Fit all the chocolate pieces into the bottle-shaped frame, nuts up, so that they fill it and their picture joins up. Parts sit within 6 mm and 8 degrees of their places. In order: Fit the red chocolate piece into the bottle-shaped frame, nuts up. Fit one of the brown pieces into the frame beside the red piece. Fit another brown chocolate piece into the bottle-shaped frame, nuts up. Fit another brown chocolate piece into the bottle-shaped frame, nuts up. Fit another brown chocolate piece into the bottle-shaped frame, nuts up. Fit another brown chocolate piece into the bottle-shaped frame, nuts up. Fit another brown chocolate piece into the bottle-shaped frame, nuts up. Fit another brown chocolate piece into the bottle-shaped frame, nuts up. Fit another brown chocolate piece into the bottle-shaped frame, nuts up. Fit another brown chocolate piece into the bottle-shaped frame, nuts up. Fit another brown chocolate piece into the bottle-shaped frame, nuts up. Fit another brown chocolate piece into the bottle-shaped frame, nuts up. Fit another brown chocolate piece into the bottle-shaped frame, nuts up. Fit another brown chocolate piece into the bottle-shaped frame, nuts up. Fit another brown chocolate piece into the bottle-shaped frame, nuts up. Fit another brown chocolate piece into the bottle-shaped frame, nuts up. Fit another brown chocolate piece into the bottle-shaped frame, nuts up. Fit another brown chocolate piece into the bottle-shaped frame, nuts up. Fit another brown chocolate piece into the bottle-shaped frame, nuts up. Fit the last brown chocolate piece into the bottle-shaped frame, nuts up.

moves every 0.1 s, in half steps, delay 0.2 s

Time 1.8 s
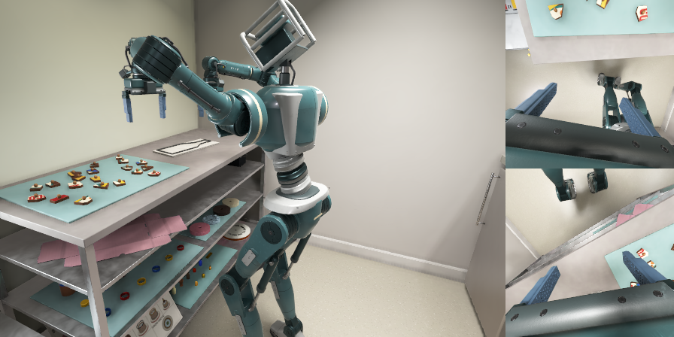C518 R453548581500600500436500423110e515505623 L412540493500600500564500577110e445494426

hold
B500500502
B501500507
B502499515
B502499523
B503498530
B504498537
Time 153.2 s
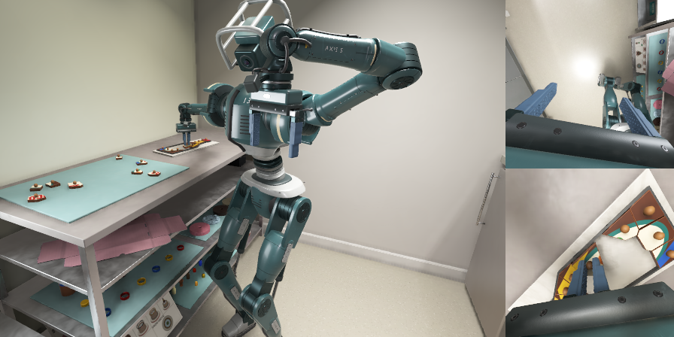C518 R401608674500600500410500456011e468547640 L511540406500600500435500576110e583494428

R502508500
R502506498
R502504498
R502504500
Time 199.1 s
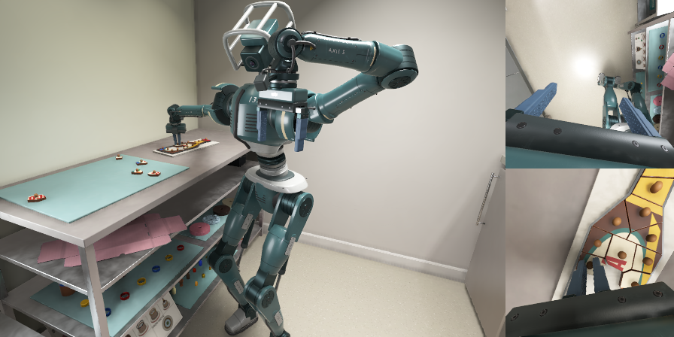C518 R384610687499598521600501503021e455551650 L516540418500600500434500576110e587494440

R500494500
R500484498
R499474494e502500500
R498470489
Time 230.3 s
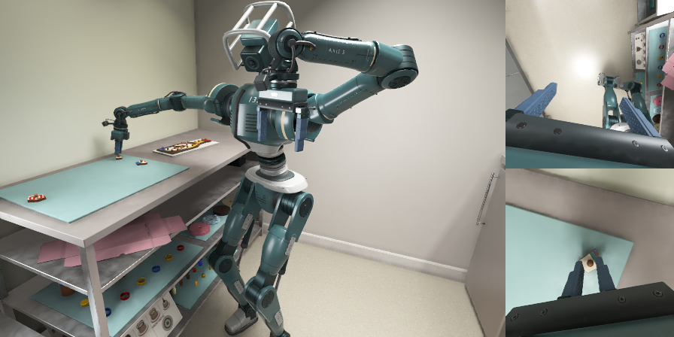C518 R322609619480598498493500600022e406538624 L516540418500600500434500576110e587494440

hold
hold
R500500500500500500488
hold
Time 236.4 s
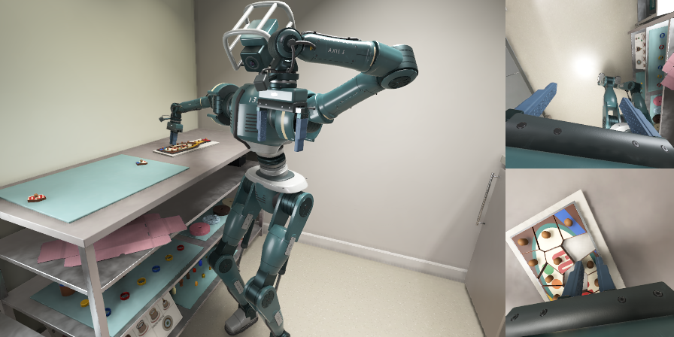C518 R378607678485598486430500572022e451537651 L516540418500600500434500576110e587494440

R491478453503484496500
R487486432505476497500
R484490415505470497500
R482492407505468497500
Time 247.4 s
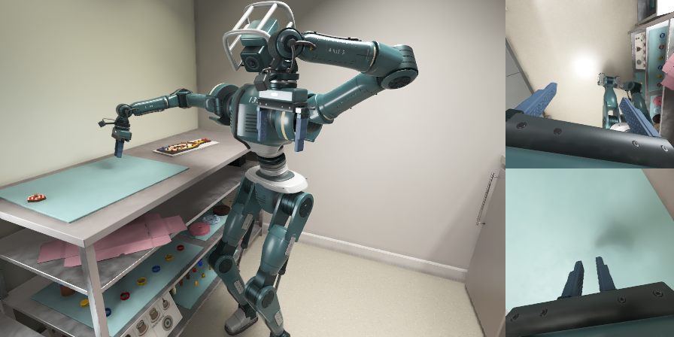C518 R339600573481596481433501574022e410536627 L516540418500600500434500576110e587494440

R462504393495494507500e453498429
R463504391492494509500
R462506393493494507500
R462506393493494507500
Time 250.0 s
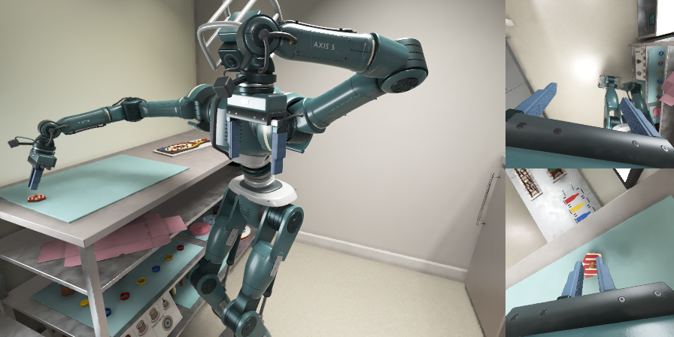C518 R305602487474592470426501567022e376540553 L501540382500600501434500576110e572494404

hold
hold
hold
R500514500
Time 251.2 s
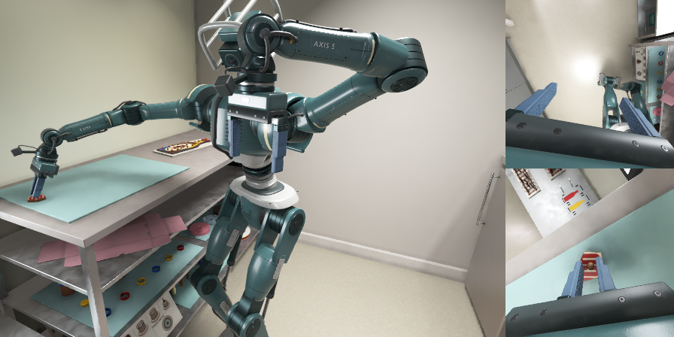C518 R306610488473591469426501567022e376543552 L501540383500600500434500576110e573494405

hold
hold
hold
hold
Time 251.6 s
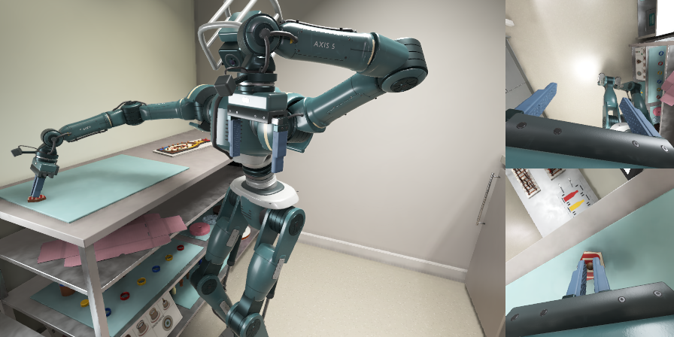C518 R306610488473591469426501567011e376543552 L501540383500600500434500576110e573494405

hold
R500482500
R500462502
R503450507500502500500
R507450514500506500500
R514462533500514500500
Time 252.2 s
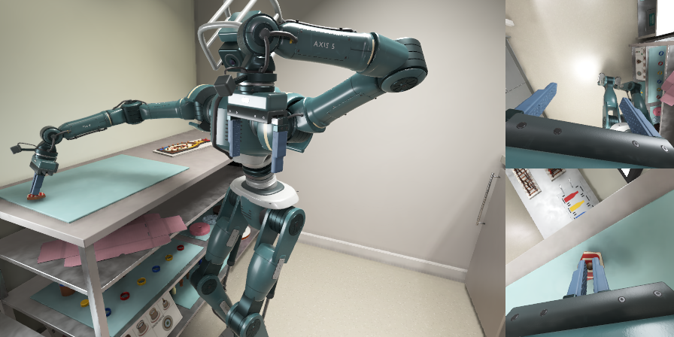C518 R306605488473591470426501567011e377541554 L501540383500600500434500576110e573494405

R522478555500524500500
R530490575500532500500
R536494587500536500500
R539496591500536500500
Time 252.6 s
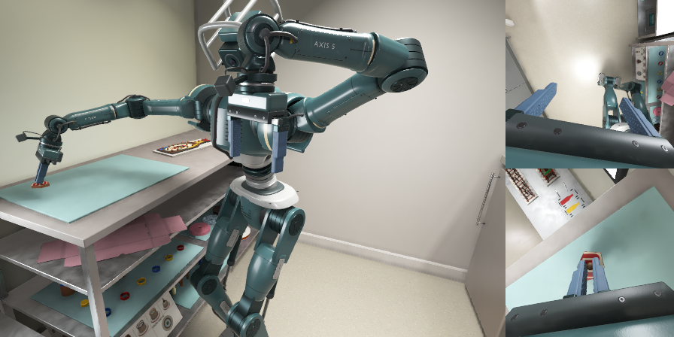C518 R309598497469591473436501577011e380537567 L501540383500600500434500576110e573494405

R539496591500538498500
R537496591500538498500
R537496591500538500500
R537498591500538500500
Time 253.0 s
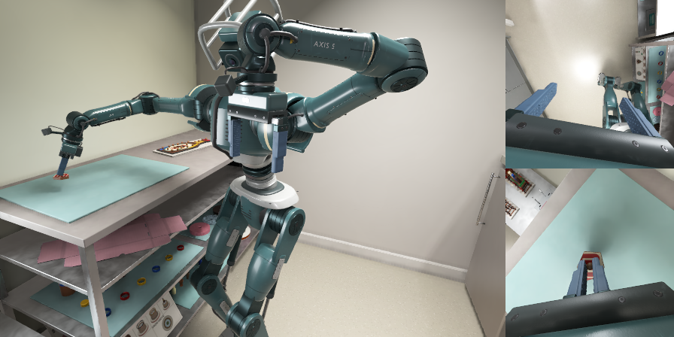C518 R318597516463591483459501591011e388536584 L501540383500600500434500576110e573494405

R537498589500538498500
R539496591500538498500
R539496591502538500500
R537498591502538500500
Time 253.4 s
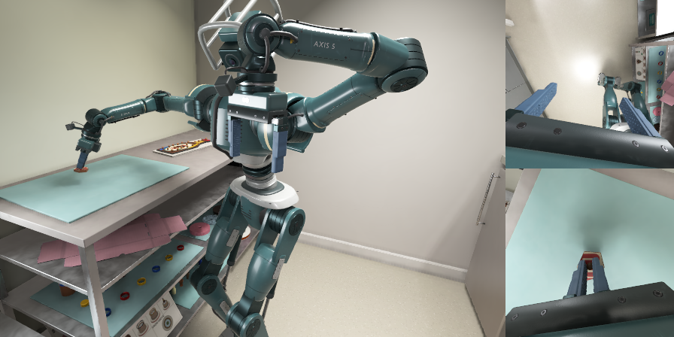C518 R327596536460592494486501599011e399535596 L501540383500600500434500576110e573494405

R537498591500538498500e555502543 Le500500500
R537498591500536498500
R539498589500538500500
R539500591500538500500
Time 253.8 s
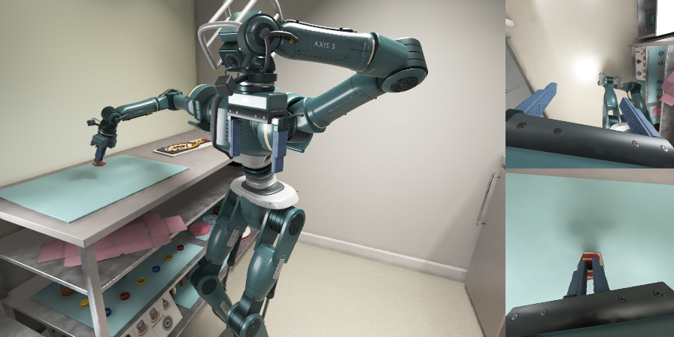C518 R335596555460592505514501599011e411535606 L501540383500600500434500576110e573494405

R539500591500538500500
R539500591500538498500e555500529
R537498591502538498500e555504523
R537498591502538500500e553502521
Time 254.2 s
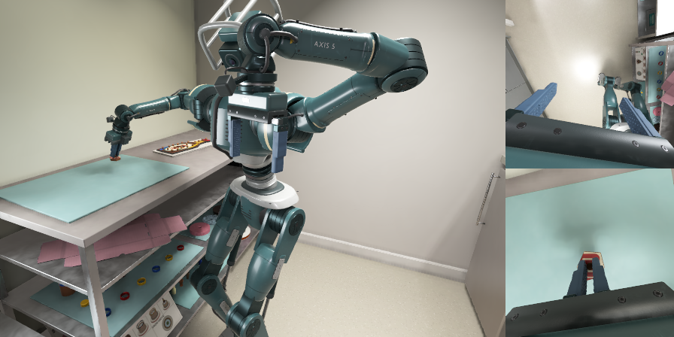C518 R344596574463592516541501591011e424534612 L501540383500600500434500576110e573494405

R539500591500538500500e554498517
R539502591500536500500e552500516
R539502591500536500500
R537500591500538500500
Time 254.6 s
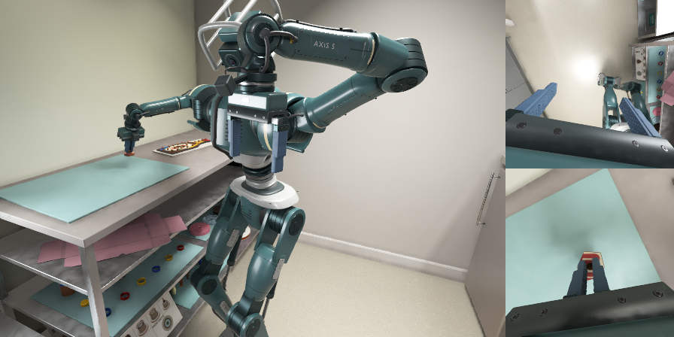C518 R352596594469592526565500576011e436534616 L501540383500600500434500576110e573494405

R537500591502538500500
R539502589502538500500e534498505
R539502591500538500500e534504505
R539502591500538500500e530508504
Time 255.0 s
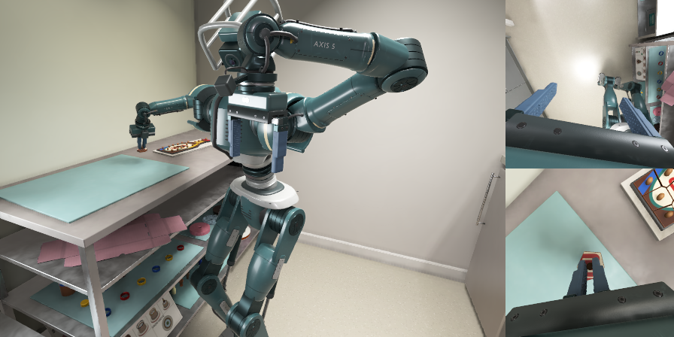C518 R361596613477592533583500555011e445533617 L501540383500600500434500576110e573494405

R539502589500538500500
R539504589500538500500
R537502591500538500500
R537502591500538500500e508504502
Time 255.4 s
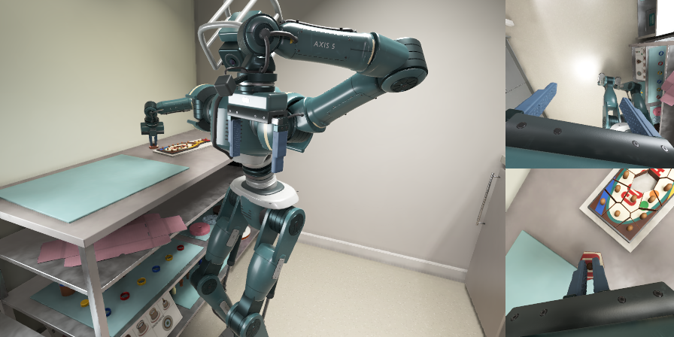C518 R369596632488592538595500530011e451534618 L501540383500600500435500576110e573494405

R539502591502538500500e506506501
R539504589502536500500e498508500
R539504589500536500500e492506500
R539504589500538500500e486508499
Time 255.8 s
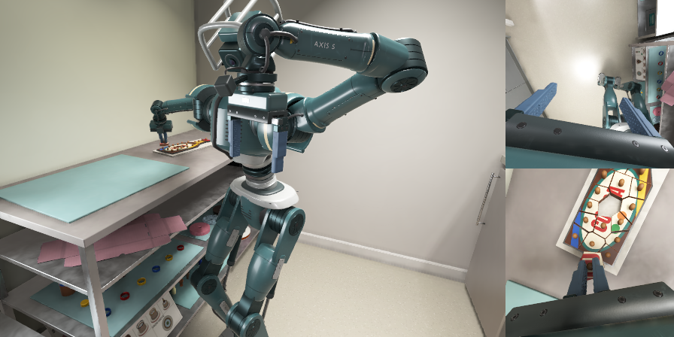C518 R378597652499592540600500502011e452535618 L501540383500600500434500576110e573494405

R537504589502538500500e476508499
R533504578502532500500e474506499
R528504565500526500500e474508497
R518508544500518500500
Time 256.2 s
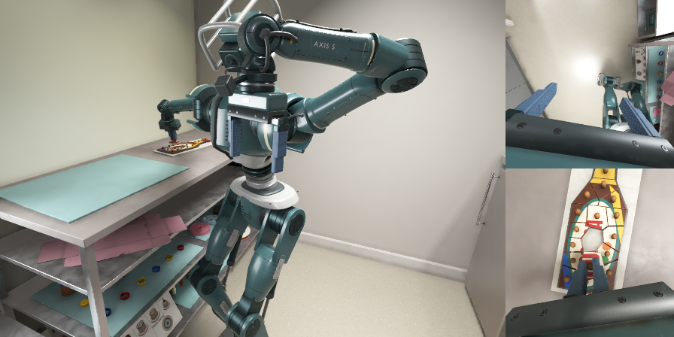C518 R386598671510592539597500474011e448536618 L501539383500600500434500576110e573494405

R509514524502512498500
R504526511
R501532504
R500526502
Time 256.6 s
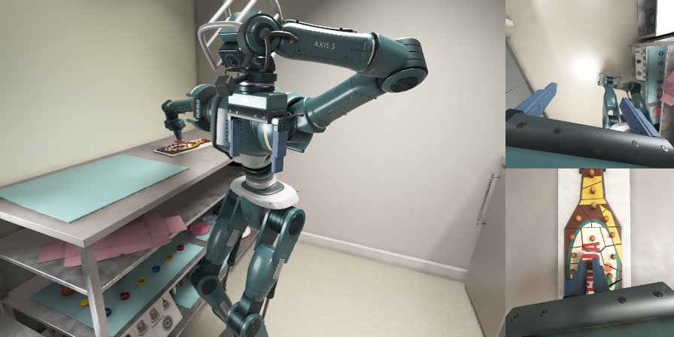C518 R390601679515592537593500463011e443538617 L501540383500600500434500576110e573494405

R498512500
hold
hold
R500504498498500502500
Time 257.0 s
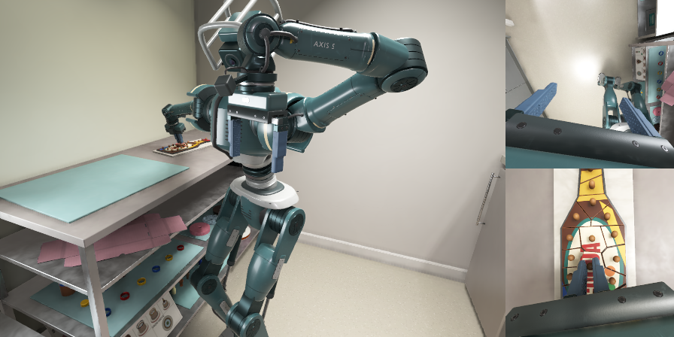C518 R390605679515591538593500463011e443540617 L501540383500600500434500576110e573494405

R500506498
R500508498
R500506500
R500504500
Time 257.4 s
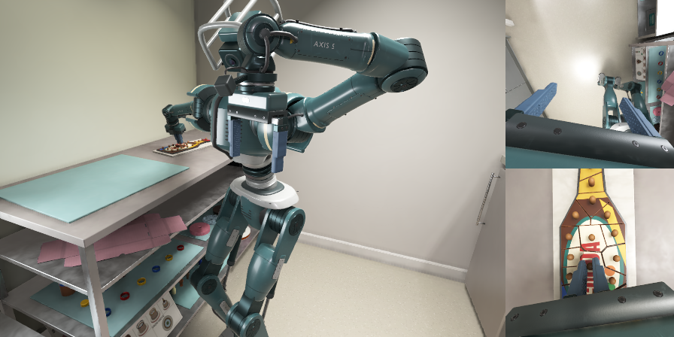C518 R390606679514592537593500463011e443540617 L501540383500600500434500576110e573494405

hold
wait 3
R500502500
hold
R498504500
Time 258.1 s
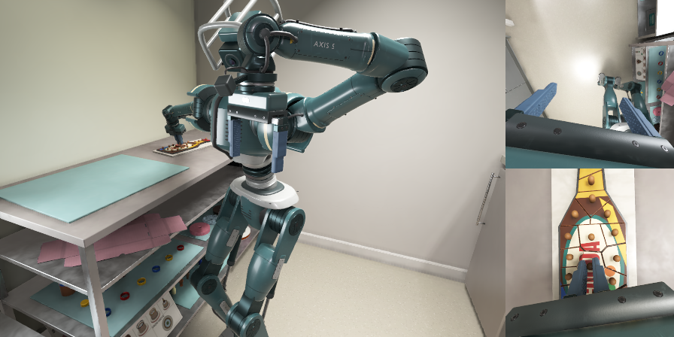C518 R390607679514592537593500463011e443541617 L501540383500600500434500576110e573494405

R498506500
R500508500
R500508500
R500508498
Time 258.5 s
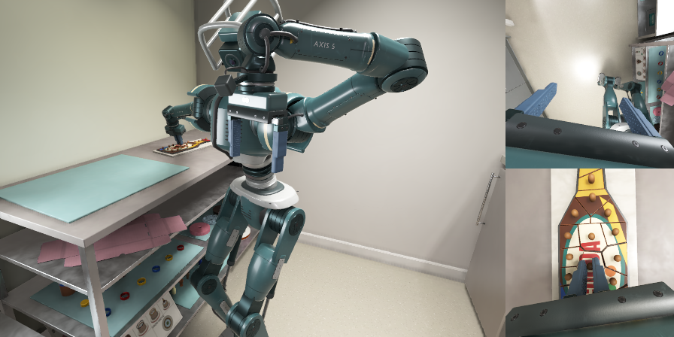C518 R390608679514592537593500463011e442541617 L501540383500600500434500576110e573494405

R498506498
R500506498
hold
hold
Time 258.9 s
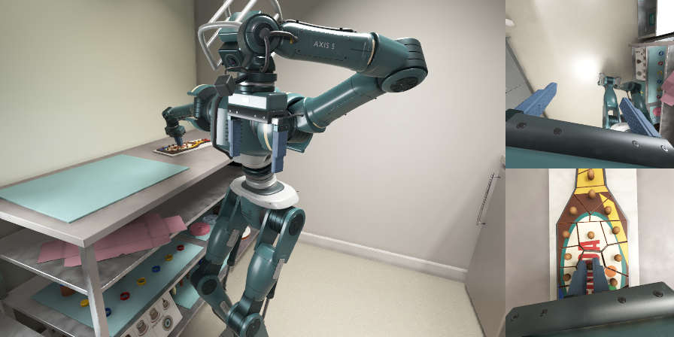C518 R390610679514592537593500463011e442542617 L501540383500600500434500576110e573494405

R500500500500500500511
hold
hold
hold
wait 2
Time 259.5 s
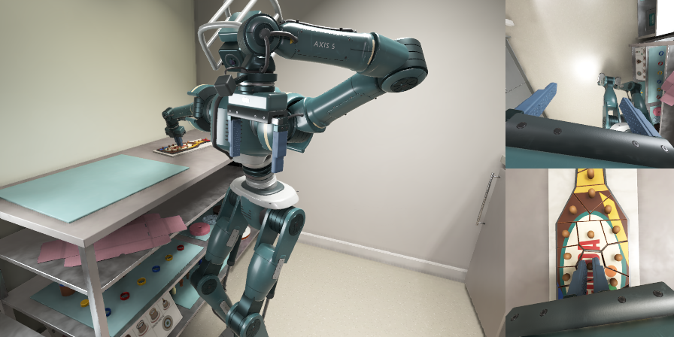C518 R390610679514592537593501463016e442542617 L501540383500600500434500576110e573494405

R500498500
R500484500
R502468500
R506454501498500500500
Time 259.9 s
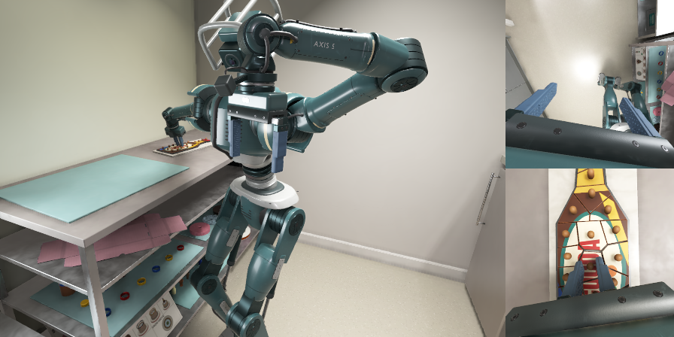C518 R390609678514592537593500463022e443541617 L501540383500600500434500576110e573494405

R512448502494500501500e518484502
R526448503485500505500
R544450505478500510500
R558450507471500513500
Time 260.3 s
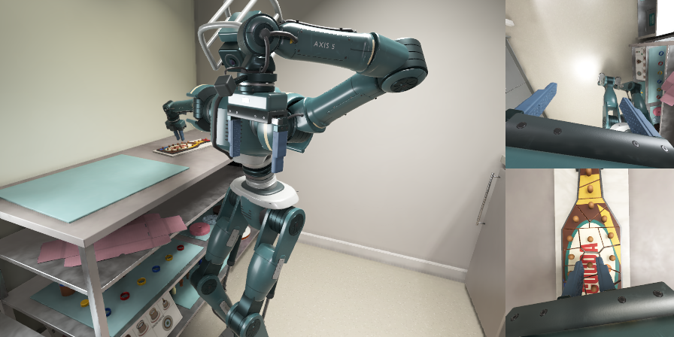C518 R393598679513594532593500463022e446537618 L501540383500600500434500576110e573494405

R566452507467500512500
R562460506467500512500
R552470504471500511500
R534480503480500506500
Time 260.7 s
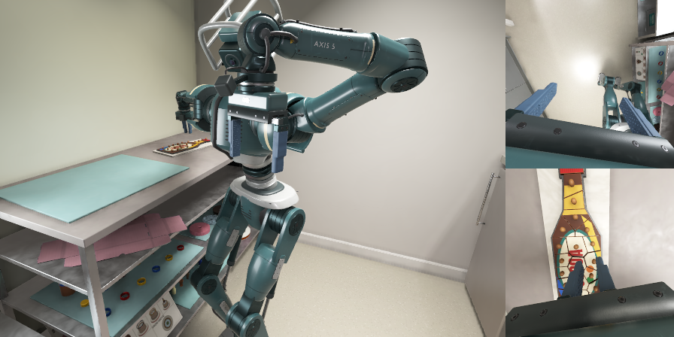C518 R406588680504599510593500463022e453534618 L501540383500600500434500576110e573494405

R520488502489500504500
hold
hold
R500500500
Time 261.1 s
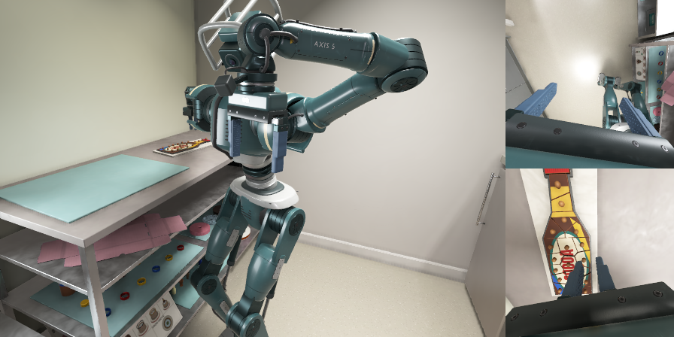C518 R411585680499600500593501463022e453533618 L501540383500600500434500576110e573494405

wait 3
R502500502
hold
R500500502
hold
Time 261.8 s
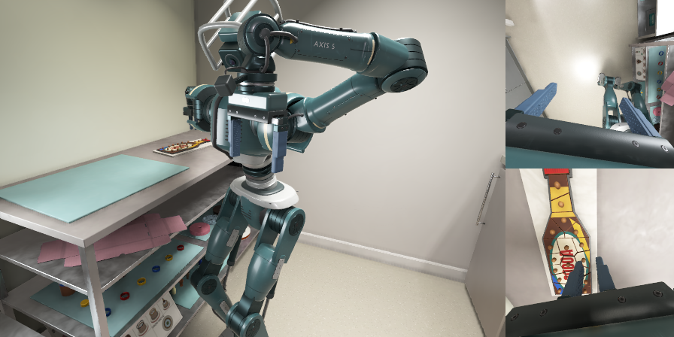C518 R411585681500600500593500463022e453533618 L501540383500600500434500576110e573494405

hold
hold
hold
hold
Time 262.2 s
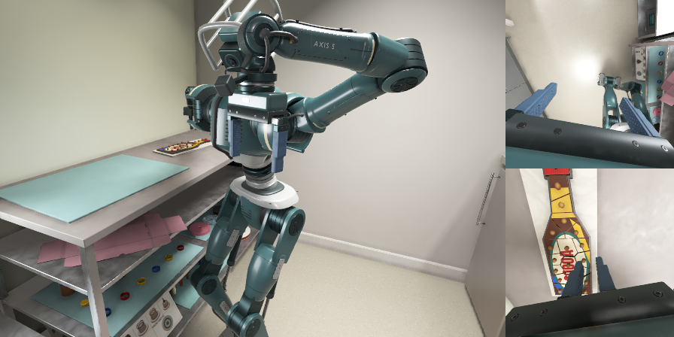C518 R411585681500600500593500463022e453533618 L501540383500600500434500576110e573494405

hold
hold
hold
hold
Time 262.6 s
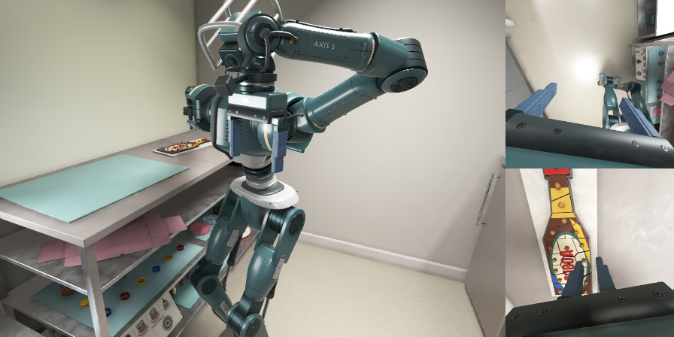C518 R411585681500600500593500463022e453533618 L501540383500600500434500576110e573494405

hold
hold
hold
hold
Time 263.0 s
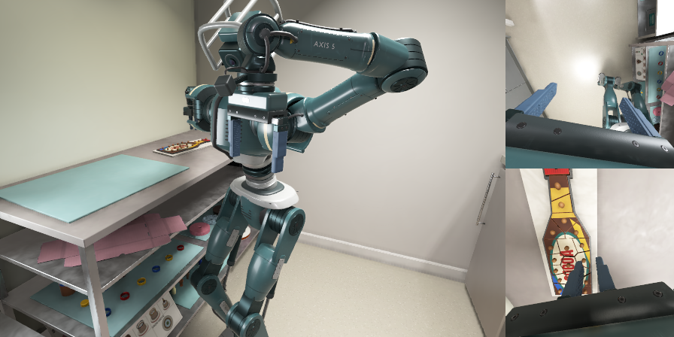C518 R411585681500600500593500463022e453533618 L501540383500600500434500576110e573494405

done
